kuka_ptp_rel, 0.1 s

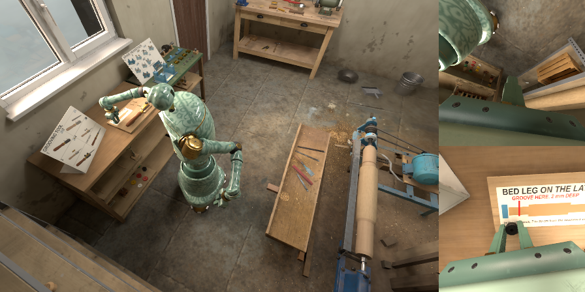R joints 41 67 -26 81 106 -112 81, 468 -547 798, -1 0 -100, -69 -72 1, 24. L joints -51 0 66 120 116 -98 -57, 67 456 747, 45 -25 -86, 51 86 1, 0. Torso joints 239. Base. Camera 294 927 2059, -29 -53 -80, -88 48 0

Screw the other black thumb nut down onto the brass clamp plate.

R: PTP_REL {A1 0.39, A2 1.72, A3 0.08, A4 1.60, A5 2.18, A6 -1.28, A7 0.87}
R: GRIP(0.0)
